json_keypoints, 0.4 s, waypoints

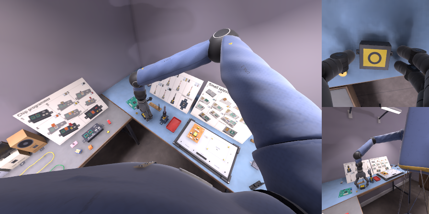R 549 257 811, -1 -1 -100, -61 -79 1, 73, tips 0 -48 177, 15 48 178, -15 47 178. Base. Head 14 54. Camera 128 17 1570, 56 14 -81, 24 -97 0
{"arm": {"points": [550.4, 258.0, 931.0, 577.5, 294.0, 810.4, 520.3, 220.3, 811.7], "thumb": [0.0, -48.4, 177.0], "index": [15.2, 47.6, 178.0], "middle": [-15.2, 47.2, 178.0]}, "base": [0.0, 0.0, 0.000], "head": [0.243, 0.947]}

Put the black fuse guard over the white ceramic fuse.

{"arm": {"points": [550.4, 258.0, 931.0, 565.8, 278.9, 810.7, 532.0, 235.3, 811.4], "thumb": [0.0, -24.1, 178.7], "index": [15.2, 31.7, 181.3], "middle": [-15.2, 31.4, 181.3]}, "base": [0.0, -0.1, 0.000]}
